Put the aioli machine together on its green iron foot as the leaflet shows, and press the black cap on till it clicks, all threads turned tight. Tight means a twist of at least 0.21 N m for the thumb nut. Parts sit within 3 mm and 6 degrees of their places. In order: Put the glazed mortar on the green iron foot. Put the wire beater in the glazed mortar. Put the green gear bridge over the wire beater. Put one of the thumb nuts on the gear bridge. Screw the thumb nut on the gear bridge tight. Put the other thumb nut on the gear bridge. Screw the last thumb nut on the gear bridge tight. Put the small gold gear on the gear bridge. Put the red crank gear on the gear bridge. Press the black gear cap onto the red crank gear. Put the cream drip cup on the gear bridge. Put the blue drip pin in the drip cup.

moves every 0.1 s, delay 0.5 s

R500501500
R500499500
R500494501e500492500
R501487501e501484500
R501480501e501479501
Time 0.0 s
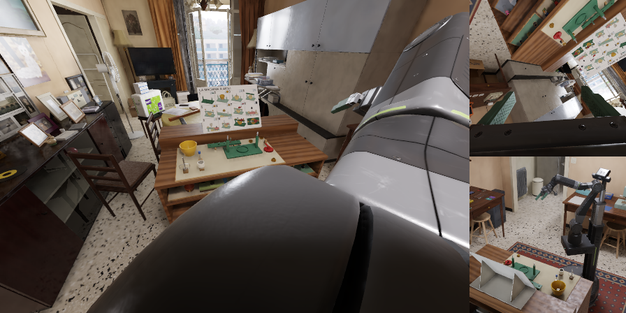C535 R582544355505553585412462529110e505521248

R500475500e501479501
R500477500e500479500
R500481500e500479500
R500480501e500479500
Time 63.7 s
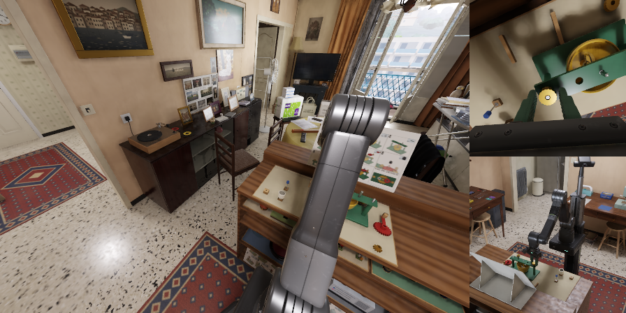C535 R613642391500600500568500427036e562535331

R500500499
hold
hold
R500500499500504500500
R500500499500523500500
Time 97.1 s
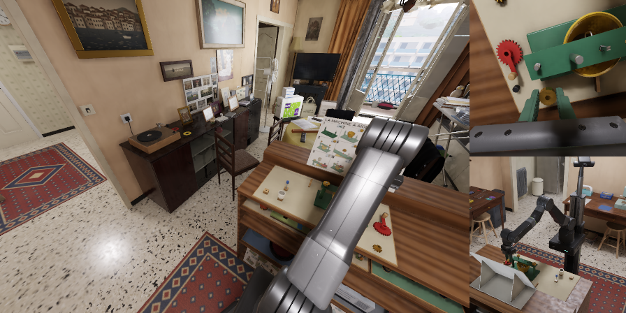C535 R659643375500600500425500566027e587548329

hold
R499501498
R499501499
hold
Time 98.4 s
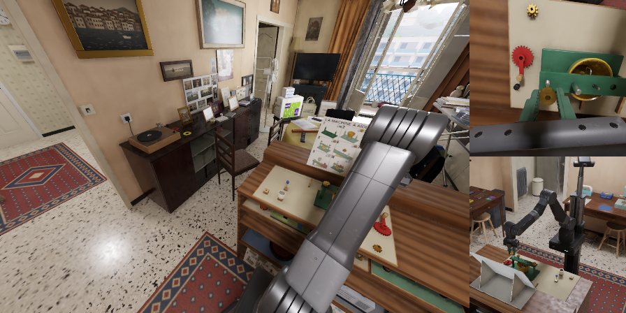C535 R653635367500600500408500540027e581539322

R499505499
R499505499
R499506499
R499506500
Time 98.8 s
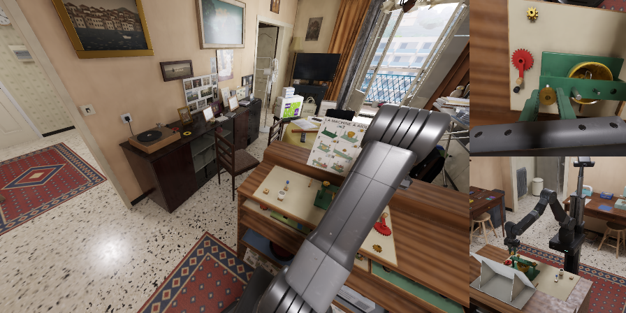C535 R653636365500600500408500540027e581538321

R499505500
R499505499
R499505499
R499505499
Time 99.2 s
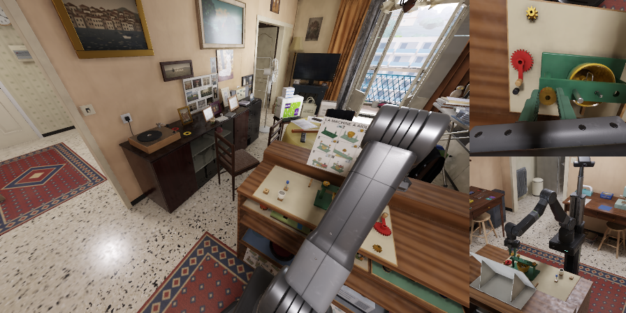C535 R652638365500600500408500540027e582539322

R499503500
hold
hold
R499502500500522500500
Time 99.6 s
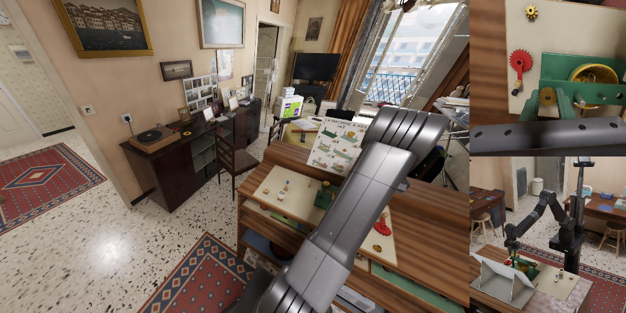C535 R653641365500600500408500540027e582540322

R499502500500545500500
R499502500500554500500
R499502500500555500500
R499502499500556500500
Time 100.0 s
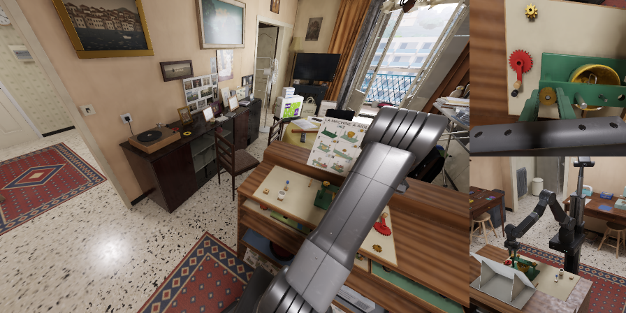C535 R653642365500600500408500540027e583540323

R499502499500556500500
R499502499500556500500
R499502499500555500500
R499502499500555500500
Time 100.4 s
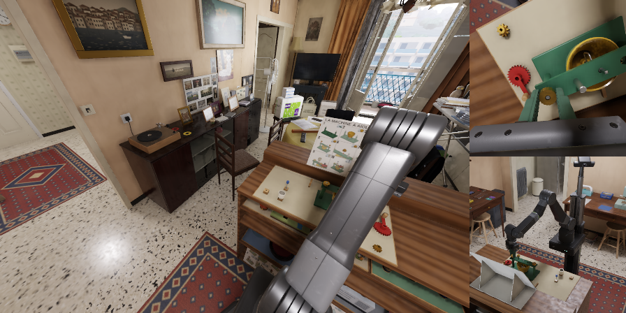C535 R653642365500600500449500586027e583540323

R499502498500556500500
R499502498500556500500
R499502498500556500500
R499502498500556500500
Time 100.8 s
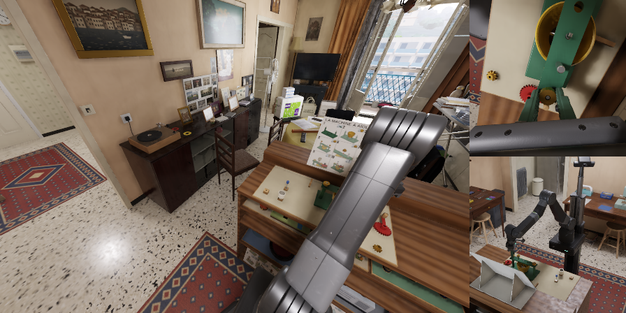C535 R653642365500600500528500596027e583540323

R499502498500556500500
R499502498500555500500
R498502498500552500510
R498502498500533500509
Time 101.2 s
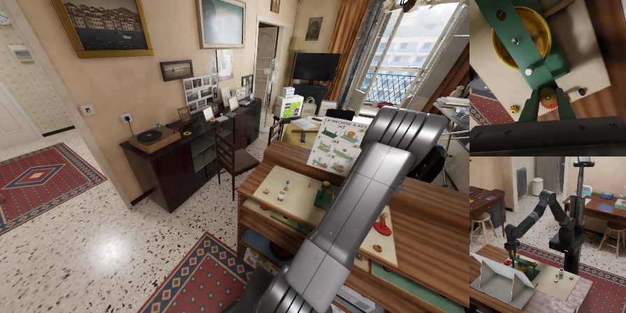C535 R653642365500600500589500546027e583540323

R498502498500513500500
hold
hold
hold
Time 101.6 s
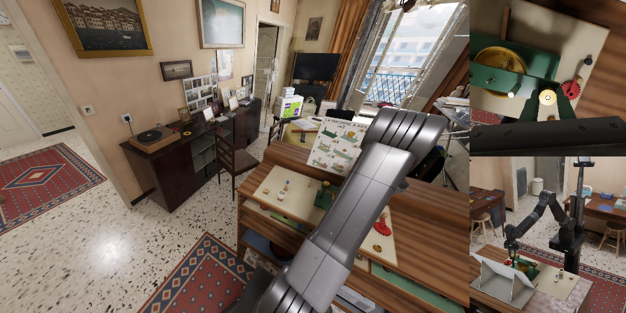C535 R653642366500600500594500467027e583540323

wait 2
R499500499500478500500
R499500499500455500500
R499500499500446500500
R499500500500445500500
R499501500500445500500
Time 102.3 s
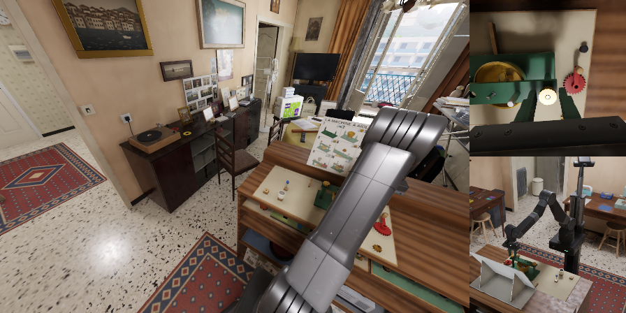C535 R653642365500600500586500449036e583540323

R499501499500445500500
R499500499500445500500
R499500499500445500500
R499500500500445500500
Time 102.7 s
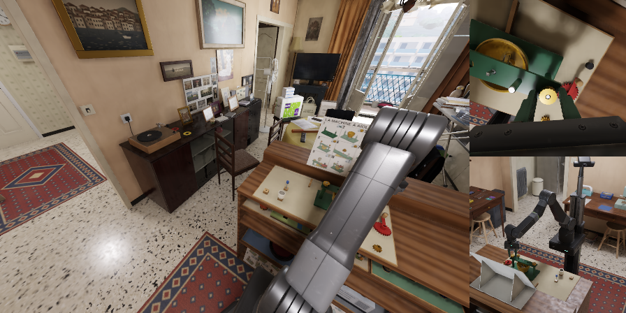C535 R653642365500600500600500499036e583540323

R499501500500445500500
R499501499500445500500
R499501499500445500500
R499500499500445500500
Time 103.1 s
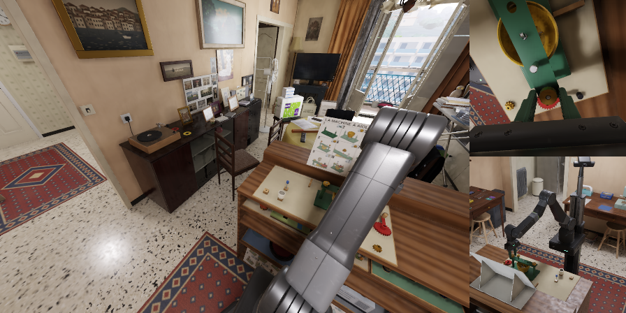C535 R653642365500600500569500572036e583540323

R499500500500446500500
R499500500500446500500
R499500500500445500500
R499500499500445500500
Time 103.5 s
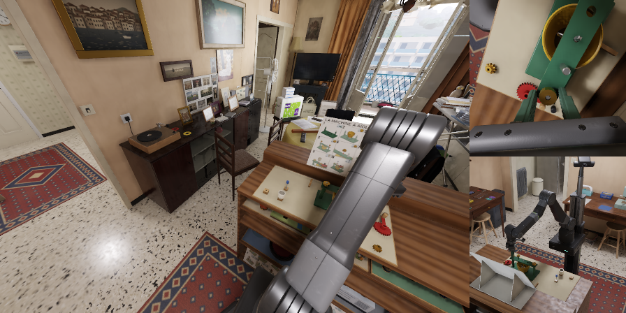C535 R653642365500600500494500600036e583540323

R499501499500445500500
R499501499500445500500
R499500499500445500500
R499500499500445500500
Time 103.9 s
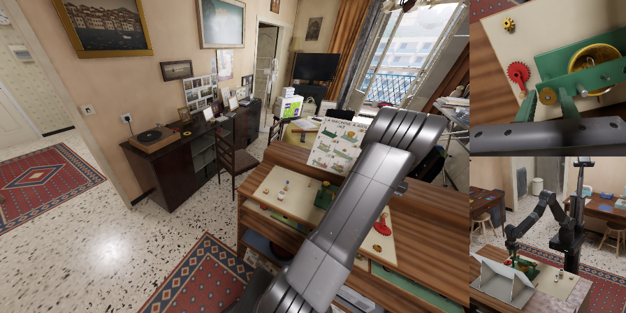C535 R653642365500600500424500565036e583540323

R499500500500445500500
R499501500500445500500
R499501500500445500500
R499500499500446500500
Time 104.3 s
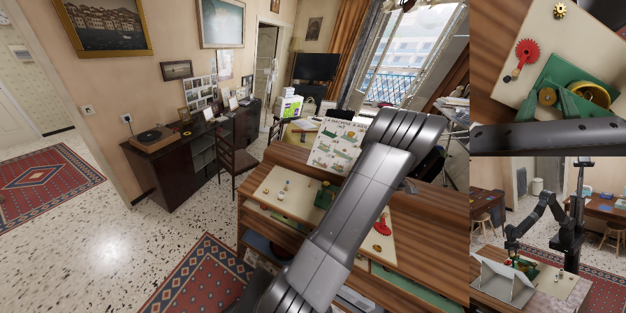C535 R653642365500600500401500488036e583540323

R499500499501446500500
R499500499501445500500
R499500499500449499500
R499500500500468499500
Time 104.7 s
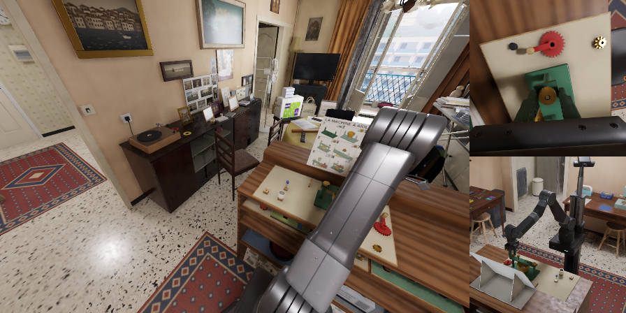C535 R653642365500600500441500419036e583540323

R498500500500488500500
hold
R499501499500500500480
hold
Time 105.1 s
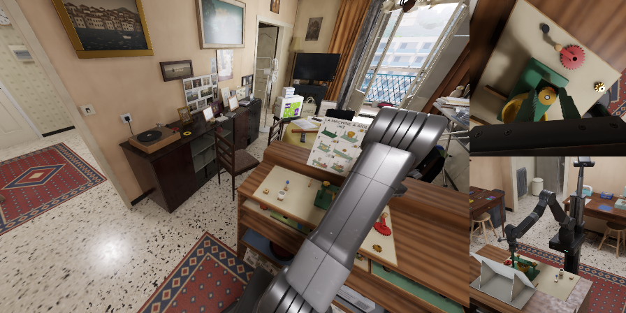C535 R653642365500600500518500402036e583540323

hold
hold
hold
hold
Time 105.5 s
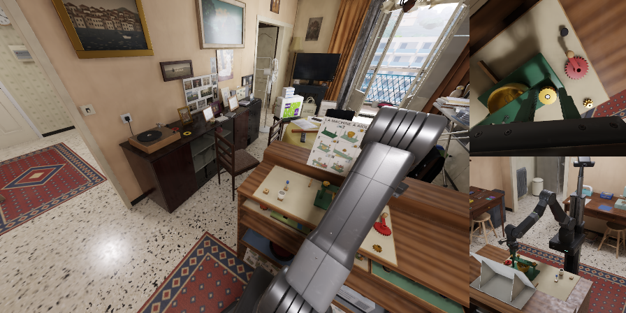C535 R652642365500600500545500411036e583540323

R499500499500504500500
R499500499500523500500
R499500499500543500500
R499500499500553500500
R499500499500555500500
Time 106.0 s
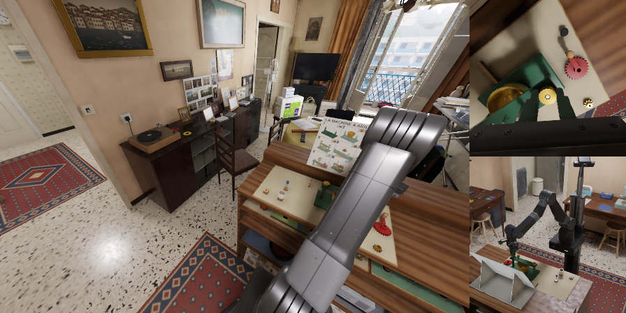C535 R652642365500600500545500411027e583540323

R499500499500555500500
R499500499500555500500
R499500498500555500500
R499500498500555500500
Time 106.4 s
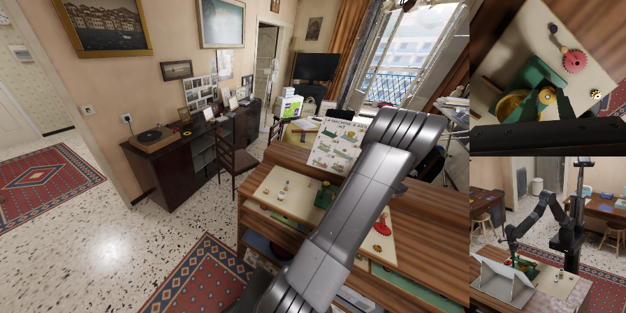C535 R652642365500600500514500401027e583540323

R499500498500555500500
R499500498500555500500
R499500498500555500500
R498500498500555500500
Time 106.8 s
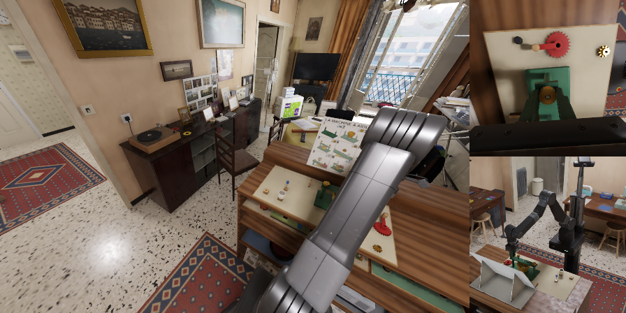C535 R652642365500600500437500422027e583540323

R498500498500555500500
R498500498500555500500
R498499498500555500500
R498499498500555500500
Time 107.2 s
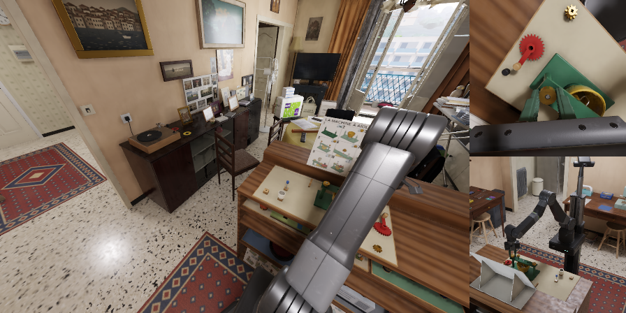C535 R653642365500600500400500492027e583540322

R498499498500555500500
R497499498500555500500
R497499498500555501500
R497499499500554501500
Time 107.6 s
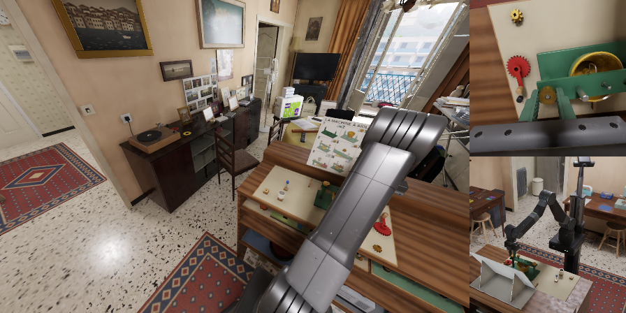C535 R653642365500600501426500568027e583540322

R497499499500554500500
R497499499500555500500
R498499499500555500500
R498499499500555500500
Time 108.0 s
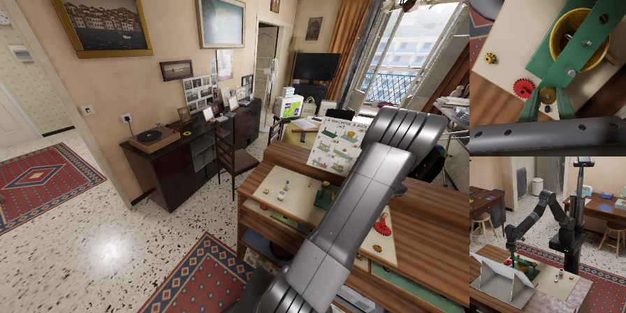C535 R653642365501600500499500600027e582540322

R498499500500555500500
R498499500501555500500
R498499500501555500500
R498499500500551500510
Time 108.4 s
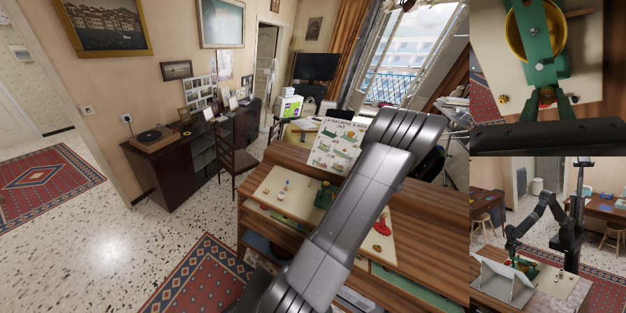C535 R653642365501600500572500570027e582540323

R499499500500533500509
hold
R499500499500502500500
hold
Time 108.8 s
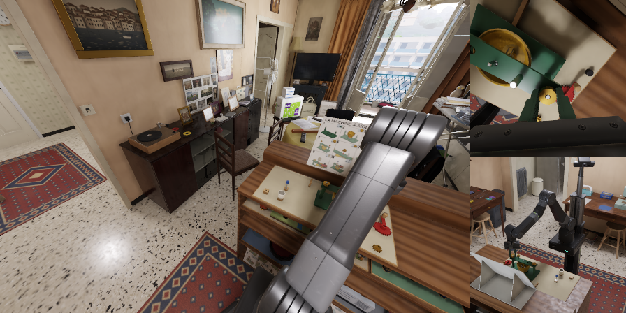C535 R653642365500600500600500495027e583540323

hold
hold
hold
R499500500500478500500
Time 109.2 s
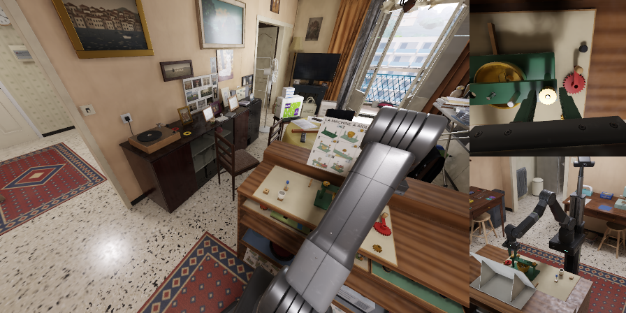C535 R653642365500600500585500448037e583540323

R499500500500455500500
R499500499500446500500
R498501499500446500500
R499501499500446500500
R499500500500446500500
R499500500500446500500
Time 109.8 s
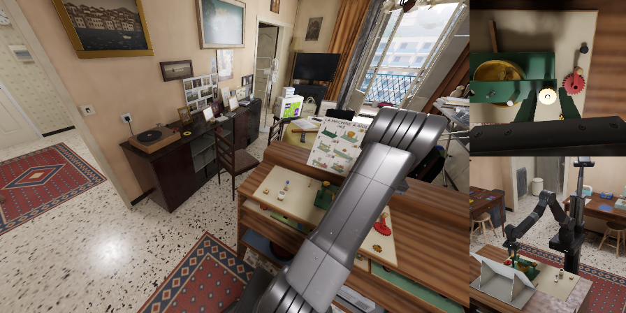C535 R653642365500600500591500459036e583540323

R499500500500446500500
R499500499500446500500
R499500499500446500500
R499500499500446500500
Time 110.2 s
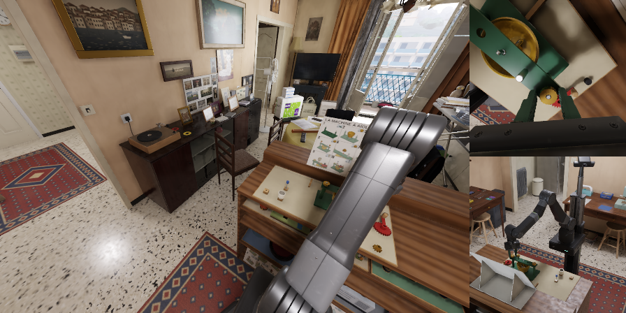C535 R653642365500600500593500537036e583540323

R499500499500446500500
R499501499500446500500
R499501500500446500500
R499500500500446500500
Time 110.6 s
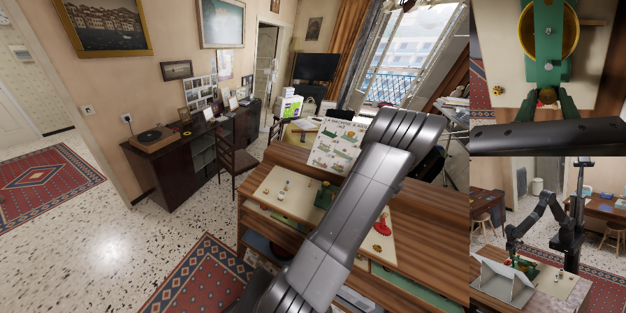C535 R653642365500600500538500593036e583540323

R499500500500446500500
R499500499500446500500
R499501499500446500500
R499500499500446499500
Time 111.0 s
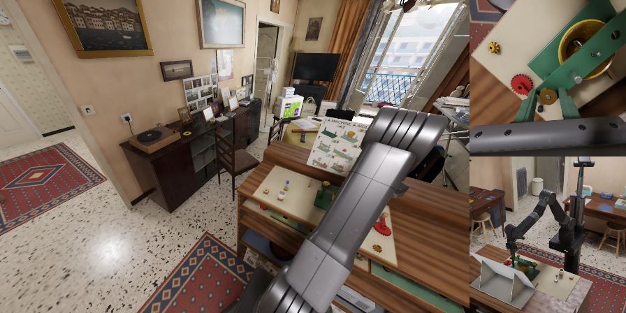C535 R653642365500600500459500591036e583540323

R499500499500446499500
R499500500500446500500
R499501500499446500500
R499501499500446500500
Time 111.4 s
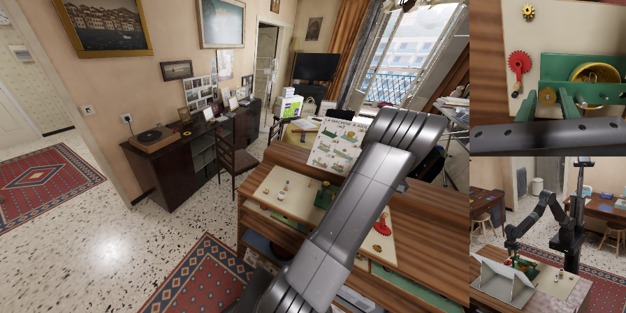C535 R653642365500600500406500534036e583540323

R498500499500446500500
R499500499500446500500
R499500500500446500500
R499501500500446500500
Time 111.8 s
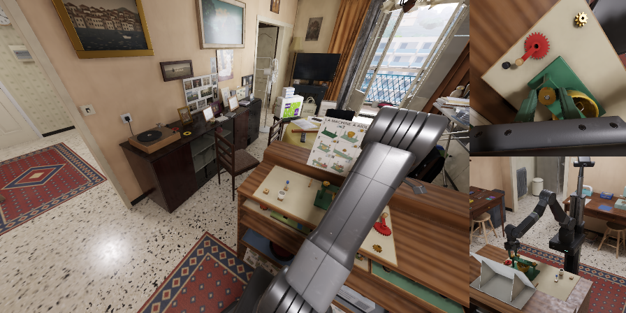C535 R653642365500600500410500456036e583540323

R499501499500449500500
R499500499500468500500
R499500499501488500500
hold
